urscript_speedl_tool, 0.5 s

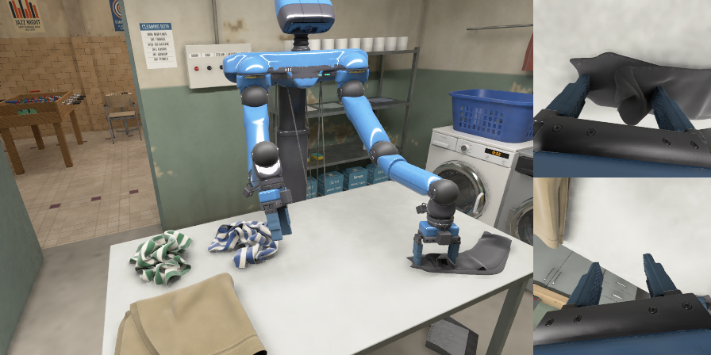R 26 476 725, 18 89 -42, 40 32 86, 60. L 494 620 776, 2 100 -7, 100 -3 -5, 92. Base. Camera 1476, -1 39 92, 100 3 0

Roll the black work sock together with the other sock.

speedl(in_tool([0.000, 0.000, 0.000, 0.00, 0.00, 0.00]), a=5) # right
rq_move(91) # right
speedl(in_tool([0.000, 0.000, 0.002, -0.01, 0.00, 0.00]), a=5) # left
rq_move(31) # left
set_base([0.000, 0.000, 0.000])
